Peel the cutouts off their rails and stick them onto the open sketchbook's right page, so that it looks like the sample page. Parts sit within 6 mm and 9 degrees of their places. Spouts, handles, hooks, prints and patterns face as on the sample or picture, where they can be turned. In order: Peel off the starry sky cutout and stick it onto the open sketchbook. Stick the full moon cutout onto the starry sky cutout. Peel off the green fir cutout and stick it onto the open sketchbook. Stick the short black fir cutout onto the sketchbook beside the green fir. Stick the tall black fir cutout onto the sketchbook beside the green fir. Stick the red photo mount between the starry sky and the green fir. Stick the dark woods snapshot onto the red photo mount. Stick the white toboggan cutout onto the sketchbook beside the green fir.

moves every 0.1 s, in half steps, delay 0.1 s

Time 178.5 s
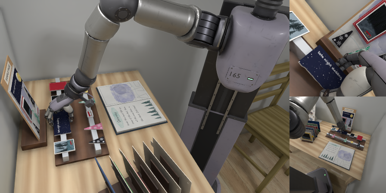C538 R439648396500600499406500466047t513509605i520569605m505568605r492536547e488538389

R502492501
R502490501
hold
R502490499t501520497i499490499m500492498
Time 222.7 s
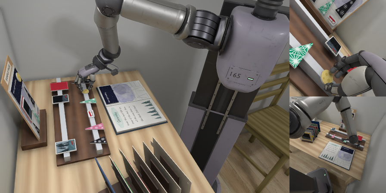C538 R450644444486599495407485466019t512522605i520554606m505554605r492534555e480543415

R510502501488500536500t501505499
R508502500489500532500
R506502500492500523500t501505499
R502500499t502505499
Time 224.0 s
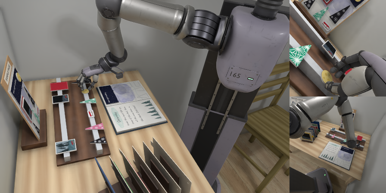C538 R451644444475596491409474467017t513525604i520554606m505554605r492534555e480546419

R491500494514500462500
R495502497512500472500
R496502499509500484500
Rt501502500
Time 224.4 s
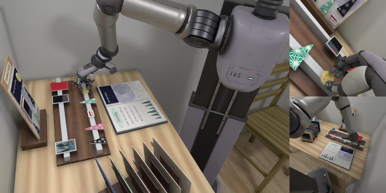C538 R450644444496600498406495466015t513526604i520554606m505554605r492534555e481541413

hold
Rt501502500
hold
hold
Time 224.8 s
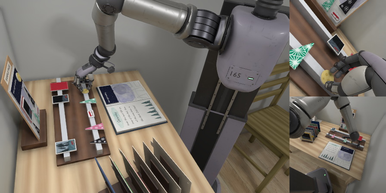C538 R450644444499600500406499466016t513525605i520554606m505554605r492534555e481541412

R501502498
R501506498
R501510498
R501512498t500502500
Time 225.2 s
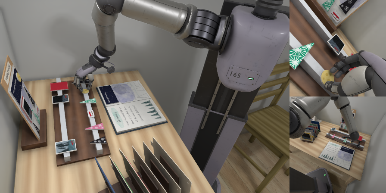C538 R450644444499600500406500466017t513525605i520554606m505554605r492534555e481541412

R499512496t500503499
hold
R501514498i500501500
Rt502505499
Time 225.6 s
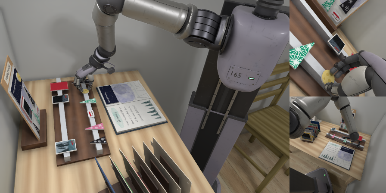C538 R450645444499600500406499466018t512523605i520553605m505554605r492534555e481542412

R504514499i501503501
Rt501502499i501504501
Rt501501500
R502514499i501504502
hold
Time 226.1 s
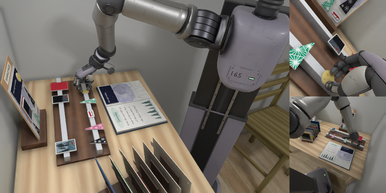C538 R450645444498600500406498466015t512526604i520552604m505554605r492534555e481542413

Ri501505502
hold
R504508499i501506502
R504502499t502500500i501507502
R502498499
R502496499
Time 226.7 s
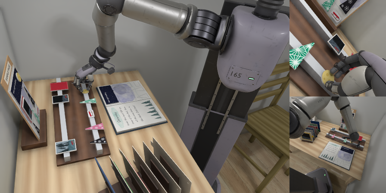C538 R450645444499600500406499466015t513526604i520553605m505554605r492534555e481542412

Rt499499500i501507502
R502494499i500499500
Ri500496499
hold
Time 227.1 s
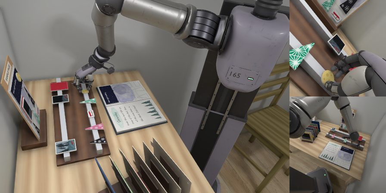C538 R450644444499600500406499466018t513525604i520557606m505554605r492534555e481541412

hold
hold
Rt500497501i499502500m500503501
hold
Rt500498500
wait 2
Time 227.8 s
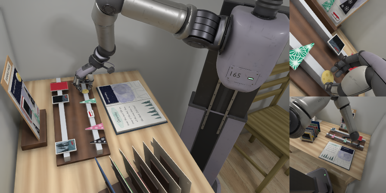C538 R450644444499600500406499466022t513522605i519557606m505557606r492534555e481541412

hold
R502502499
R502506499
R502508499
R502510499
R502510501
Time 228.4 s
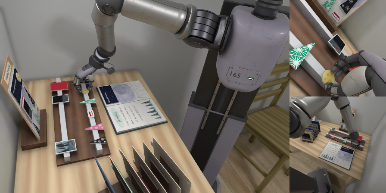C538 R450645444499600500406499466022t513522604i519557606m505557606r492534555e481541412

R502512501i501500500
R502512501
R500514500
hold
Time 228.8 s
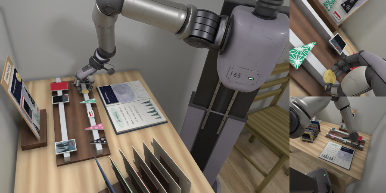C538 R450646444499600500406499466024t513521604i520558606m505557606r492534555e481542413

Ri499497499
hold
R502502499t500503500i499497499
Rt500504500
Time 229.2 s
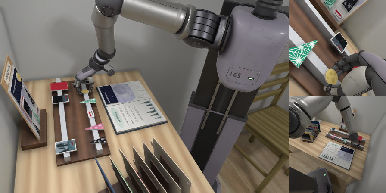C538 R450647444499600500406499466025t512520605i520558605m505557606r492534555e481543413

Ri500496500
Rt500503500i500499500m500495500
Rt500502499i499500500m500494499
R502500499t501508498i499497499m500498498
Rt502518495i499491498m500495497r500500499
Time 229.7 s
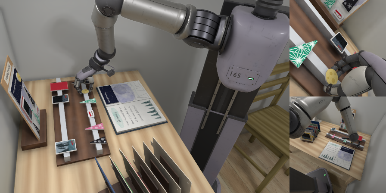C538 R450647444499600500406499466024t512520605i520558605m505554606r492534555e481543413

Rt503528490i499486496m500490495r500500498
hold
R501496498500500500500t502520494i499489497m500493497r500500498
R501494498i499493498m499492497r500500498
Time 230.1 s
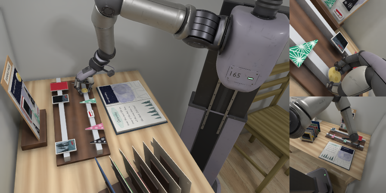C538 R450648444499600500406500466013t512527603i520553604m505553604r492534553e481543414

Rt502516494m499491496r500500498
R502492499t502518494i499491498m500490496r500500498
R502490499t503521492i498490497m500488495r500500498
R502488499t503524490i498489496r500500498
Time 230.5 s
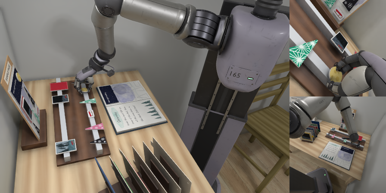C538 R450647444500600500406500466013t512527604i520553605m505553604r492534551e481543413

R502488499m499487494r500501498
R502488499i499488496r500501498
R502488499t503522491i499489496
R502488499
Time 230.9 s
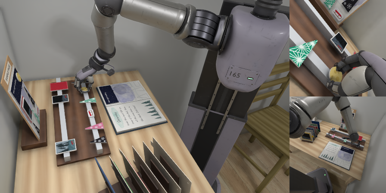C538 R450647444500600500406500466013t512527604i520552605m505552605r492535548e481542413

Rt503520492i498490497m499488495r500501499
R502490499t503519493i498491497m499489496
R502488499
Rt502518494m500490495
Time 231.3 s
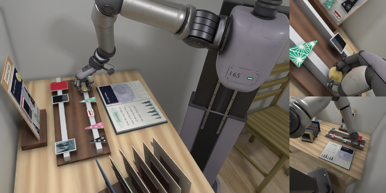C538 R450646444500600500406500466013t512527604i520553605m505552605r492536547e481542412

Rt502516494i499492497
Rt502516495
Rt502515495i499493498m499491496
hold
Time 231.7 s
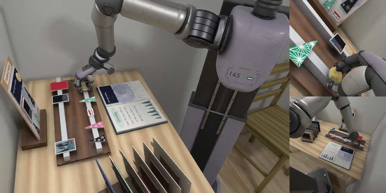C538 R450645444500600500406500466013t512527604i520553605m506552605r492536547e481542412

R502498499
R502502499
R502504501
R502506501
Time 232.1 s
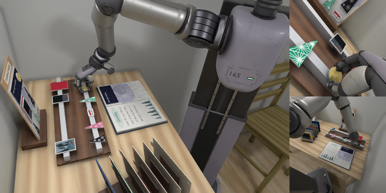C538 R450646444500600500406500466013t512527604i519553605m505552605r492536547e481542412

R501504498t502515495
R502502499
hold
R502498499
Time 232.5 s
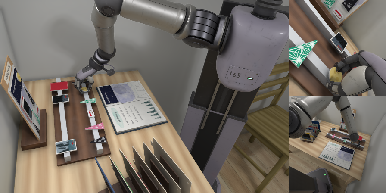C538 R450647444500600500406500466013t512526604i519552605m505552605r492536547e481543413

hold
hold
R502500499t501511497i500495498m500494497
Rt500504499i500498499m500498499
Rt500499500i500501500m500501500
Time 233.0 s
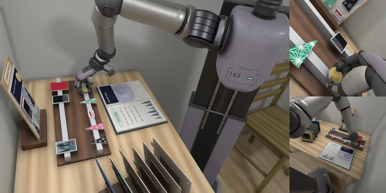C538 R450647444499600500406500466014t512526604i520552605m505552605r492536547e481543413

R502498499t500499500i499502500m500502500
hold
R502496499
R501494498
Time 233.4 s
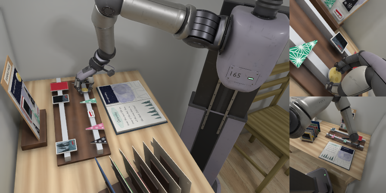C538 R450647444499600500406500466018t512524604i519555605m505554605r492536547e481543413

R501488498i500499500
R501484498
R502478499
R502476499t501501499i501499500
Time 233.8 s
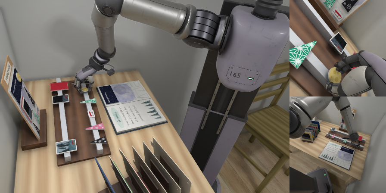C538 R450646444500600500406500466018t512524604i519555605m505554605r492536547e481542413

R502472501
R502474499
R502480499
Ri499498500
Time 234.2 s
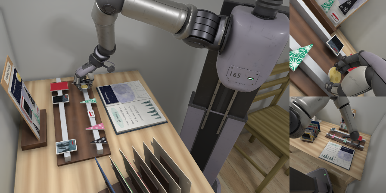C538 R450643444499600500406500466018t512524604i520555605m505554605r492536547e481540410

Rt500502500m500499500r500498508
Rt501506499i499497499m500497499r500498506
Rt501507499i500497499m500496499r500499502
Rt500505499
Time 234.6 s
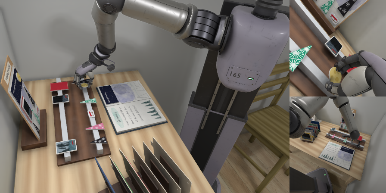C538 R450641444500600500406500466016t513525604i519554605m505553605r492534552e482540410

R504496501t499500500m500499500
R516490510i500499500
R533484523500498500500t500498501
R560486545500496500500m500501500r500500501
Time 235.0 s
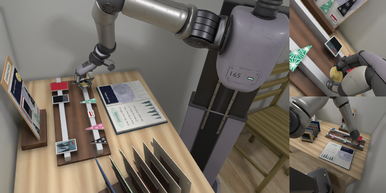C538 R451641444500600500406500466012t512527603i520553605m505551604r492534551e482540410

R582492564500494500500
R594508573500492500500r500500502
R591524570500492500500i500500501m500500501
R567536551r500500502
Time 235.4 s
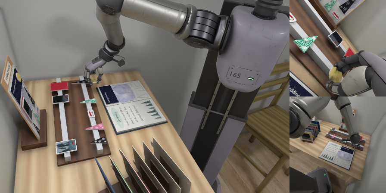C538 R461640452499600500407500463014t512526604i520553605m505552604r492534552e481542414

R542538530500496500500t501500500
R519528513i500499499
R509516505
hold
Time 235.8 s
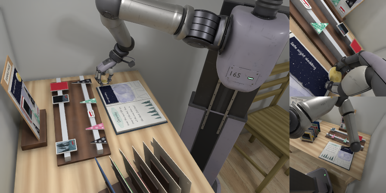C538 R469645459499600500408499461015t513525604i520554606m506551605r492534554e480548422

Rr500500501
hold
hold
R501502498
R501508498
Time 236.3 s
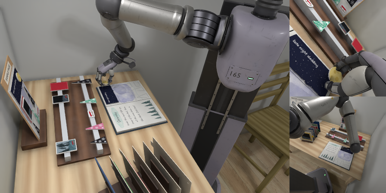C538 R470646459500600500408500461015t513525604i520553605m506551605r492534555e479548423

R501514498
R501518498501502498500
R502518499
R502514499
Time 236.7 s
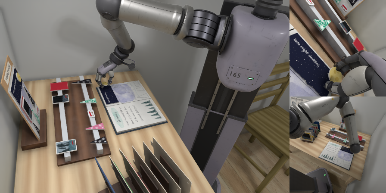C538 R469648459500600500408500461015t513525604i520553605m506551605r492534555e479549424

hold
hold
hold
hold
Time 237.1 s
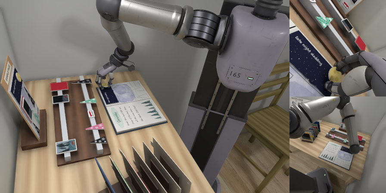C538 R470650459500600500408500462015t513525604i520553605m506551605r492534555e479550424

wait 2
Rt500498500i500502500m500502500
Rt500497500i500503500m500503500
Rt500496500i500503500m500504500
Rt500498500i500502500
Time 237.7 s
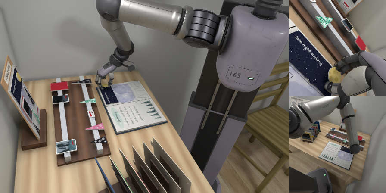C538 R470650459500600500408500462019t513523605i520555605m506553605r492534555e479550424

hold
hold
hold
hold
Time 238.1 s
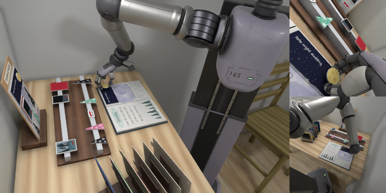C538 R470650459500600500408500462023t512521605i520558605m506556605r492534555e479550424

hold
hold
R501500498t500493500i500508500m500509500
R501502498
Ri500505500r500500501
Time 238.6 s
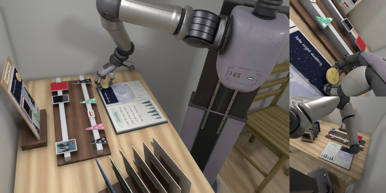C538 R469650459500600500408500462030t512518605i520561605m506560605r492534555e479550424

hold
Rm500502500
Rm500502500
Rm500503500
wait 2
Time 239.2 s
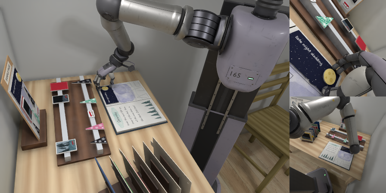C538 R469650459501600500408501462038t512514604i520564605m505565605r492534556e479550425

R502496499
R502492499t501499500m500499500
R502488499
R501484498
hold
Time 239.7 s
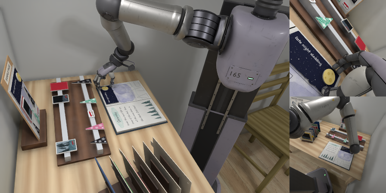C538 R470649459501600500408501462039t513514605i520564605m506565605r492534556e479550424

hold
R502496499t499500500
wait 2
Rt500505500i500495500m500496500
R501498498
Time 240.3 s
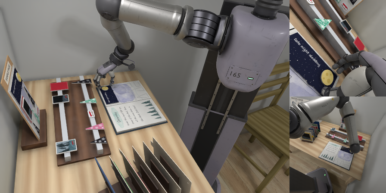C538 R470648459500600500408500462039t512514604i520564605m505565605r492534556e479549423

Rt500505500i500495500m500496500
Rt500504500i500495500m500496500
Rt500504500i500495500m500496500
Rt500504500i500495500m500496500
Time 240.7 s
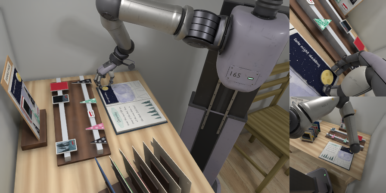C538 R469648459501600500408500462028t513519605i520558605m505560605r492534556e479549423

Rt500504500i500495500m500496500
Rt500505500i500495500m500496500
Ri500495500m500496500
Rt500505500i500495500m500496500
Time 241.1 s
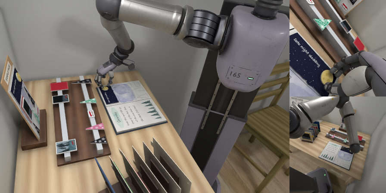C538 R469648459500600500408500462018t513524605i520552605m505555605r492534556e479549423

Rt500505500m500496500
Rt500505500m500495500
Rt500501500m500499500
Rt500506498i499497499m500498499r500500499
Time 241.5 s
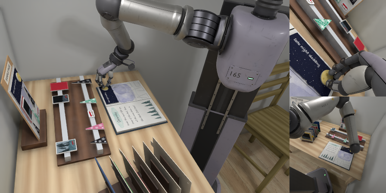C538 R469648459500600500408500462007t513529605i520547605m505550605r492534556e479549423

Rt500502500i499500500m500498500r500499500
R501500498t500505498i499498499m500498499
R499500496t501508498i499496499m500496499r500500498
Rt500499501i501501501m500499501r500501500
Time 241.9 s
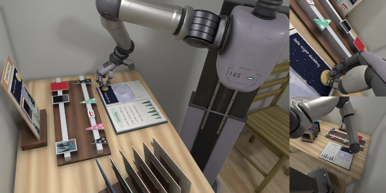C538 R469648459500600500408500462001t513533604i519546605m505548605r492534555e479549423

R500500494m500500501r500500501
R500500494i501502500r500500501
R500500494
R497500495t500499500
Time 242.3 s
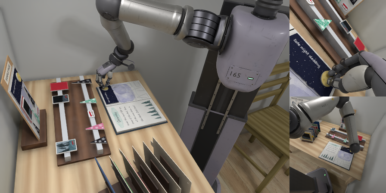C538 R469648458500600500408500462002t513533605i520547606m505547605r492534555e479549423

hold
R497498495
R499498496
hold
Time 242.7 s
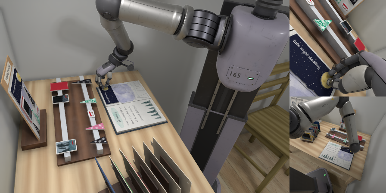C538 R469649458500600500408500462003t513532605i520547605m505547605r492534555e479549423

R501502496
R501508498
R501512498
hold
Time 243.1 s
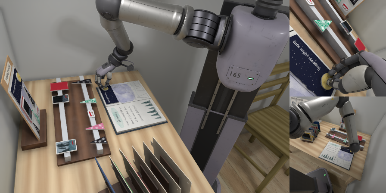C538 R468649457500600500408500462003t513532605i520547605m505547605r492534555e479549423

R502502499
R501494498
R501488498t500499500
R501484498
